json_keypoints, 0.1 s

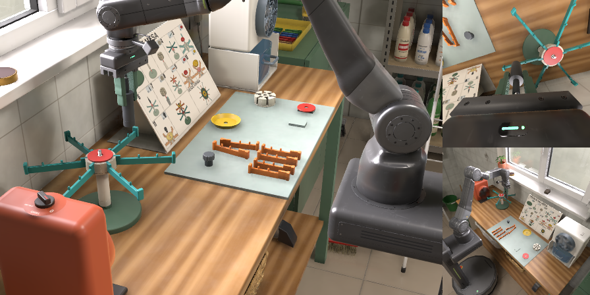R 668 102 258, 0 -1 -100, 21 98 -1, 27. Base. Camera 2 1255 859, 31 -82 -49, -94 -35 1
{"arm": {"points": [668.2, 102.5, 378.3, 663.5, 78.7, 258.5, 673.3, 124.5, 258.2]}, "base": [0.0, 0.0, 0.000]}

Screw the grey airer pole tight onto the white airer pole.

{"arm": {"points": [676.0, 160.0, 379.9, 676.4, 149.8, 259.9, 676.5, 169.9, 259.9]}, "base": [-0.1, 0.0, 0.000]}
